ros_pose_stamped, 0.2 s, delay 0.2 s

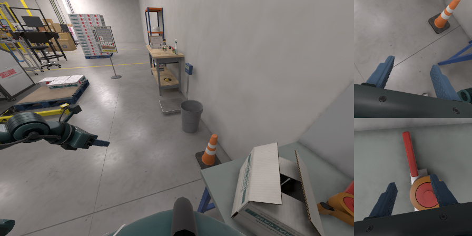R 338 -720 157, 15 -30 -94, -87 -49 1, 60. L 429 336 233, 52 -24 -82, -43 -90 0, 66. Base. Camera 116 4 607, 79 3 -62, 4 -100 0
right_pose: {position: {x: 0.3384, y: -0.7195, z: 0.1573}, orientation: {x: 0.850, y: -0.499, z: 0.143, w: 0.092}}
right_gripper: {position: 0.0601}
left_pose: {position: {x: 0.4289, y: 0.3364, z: 0.2326}, orientation: {x: 0.931, y: -0.209, z: 0.292, w: 0.065}}
left_gripper: {position: 0.0658}
base: {forward: 0.0000, left: 0.0000, turn_left: 0.000}

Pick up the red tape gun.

right_pose: {position: {x: 0.3378, y: -0.7193, z: 0.1387}, orientation: {x: 0.850, y: -0.499, z: 0.144, w: 0.093}}
left_pose: {position: {x: 0.4291, y: 0.3363, z: 0.2326}, orientation: {x: 0.931, y: -0.209, z: 0.292, w: 0.065}}
base: {forward: 0.0001, left: 0.0002, turn_left: 0.000}
